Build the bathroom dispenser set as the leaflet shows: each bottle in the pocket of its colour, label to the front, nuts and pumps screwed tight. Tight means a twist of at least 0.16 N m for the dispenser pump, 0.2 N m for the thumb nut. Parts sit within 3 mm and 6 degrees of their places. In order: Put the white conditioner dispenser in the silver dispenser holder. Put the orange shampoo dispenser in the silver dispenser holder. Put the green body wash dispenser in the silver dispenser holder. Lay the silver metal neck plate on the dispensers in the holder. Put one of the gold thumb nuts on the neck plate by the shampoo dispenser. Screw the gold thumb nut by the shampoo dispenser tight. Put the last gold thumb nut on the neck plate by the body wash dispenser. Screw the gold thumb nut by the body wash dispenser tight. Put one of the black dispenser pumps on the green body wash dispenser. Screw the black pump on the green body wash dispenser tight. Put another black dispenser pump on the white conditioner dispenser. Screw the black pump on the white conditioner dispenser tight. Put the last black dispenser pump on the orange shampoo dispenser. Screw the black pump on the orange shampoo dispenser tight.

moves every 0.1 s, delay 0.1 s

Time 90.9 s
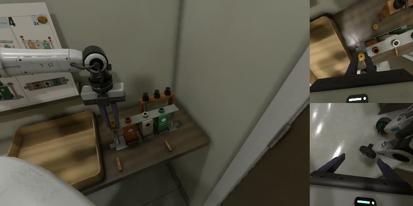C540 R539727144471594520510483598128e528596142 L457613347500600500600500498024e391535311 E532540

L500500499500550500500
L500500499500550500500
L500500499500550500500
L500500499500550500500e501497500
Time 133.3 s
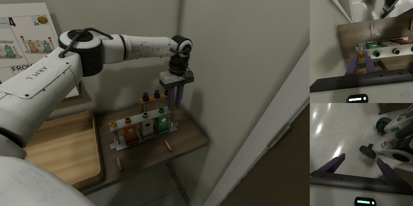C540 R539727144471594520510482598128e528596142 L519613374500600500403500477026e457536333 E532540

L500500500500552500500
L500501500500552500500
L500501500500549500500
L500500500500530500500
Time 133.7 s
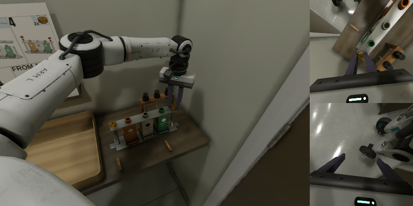C540 R539727144471594520510482598128e528596142 L519613374500600500415500552025e457537333 E532540

L500500500500510500500
hold
hold
L500500500500501500519
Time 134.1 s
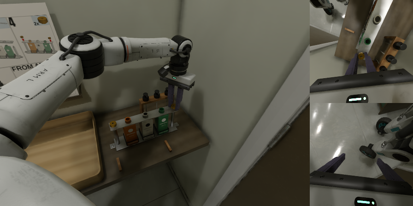C540 R539727144471594520510482598128e528596142 L519613374500600500419500559024e457538333 E532540

hold
hold
hold
hold
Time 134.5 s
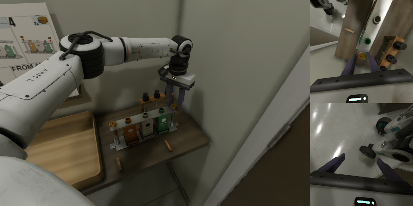C540 R539727144471594520510482598128e528596142 L519613374500600500420500559043e457538333 E532540

hold
L500499500
L500492500500497500500e499492499
L499484500500492500500
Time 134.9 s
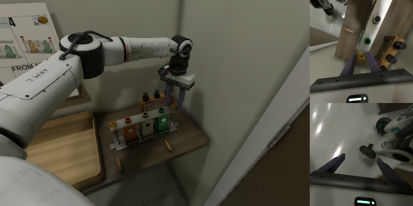C540 R539727144471594520510483598128e528596142 L519612374500600500419500558043e457536332 E532540

L497482500500478500500
L495485499500463500500
L493488499500456500500
L492491499500454500500
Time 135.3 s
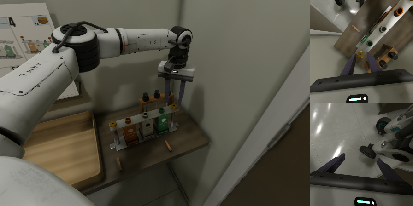C540 R539727144471594520510482598128e528596142 L517605373500600500401500513044e454532333 E532540

L492492499500453500500
L493493499500452500500
L493494499500452500500e493492499
L492495499499453500500e494491499
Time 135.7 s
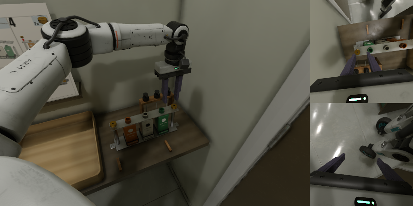C540 R539727144471594520510482598128e528596142 L514602373500600500417500444044e450529332 E532540

L492495498499453500500
L493495498500453500500
L493496499500453500500
L492496500500453500500
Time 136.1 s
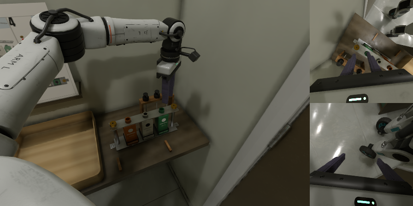C540 R539727144471594520510482598128e528596142 L510600372500600500475500403044e447527332 E532540

L492496499500453500500
L492496498500453500500
L493496498500453500500
L493496499500453500500e494492498
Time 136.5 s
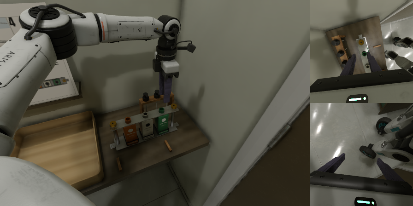C540 R539727144471594520510482598128e528596142 L507598372500600500546500411044e443525332 E532540

L491496499500452500500e494491498
L491496499500452500500e493492498
L491496499500453500500
L490496499500453500500
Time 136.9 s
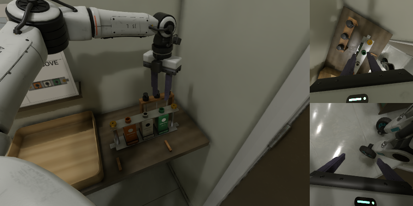C540 R539727144471594520510482598128e528596142 L503596371500600500593500464044e440521331 E532540

L489496498499454500500
L488496498499456500500
L489496498500463500500
L491497498500474500500
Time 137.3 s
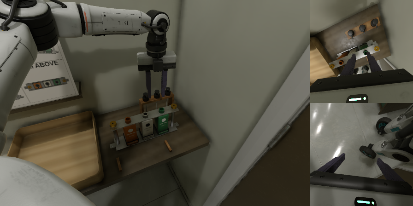C540 R539727144471594520510482598128e528596142 L498595370500600500596500528044e435519330 E532540

L494498499500486500500
hold
hold
hold
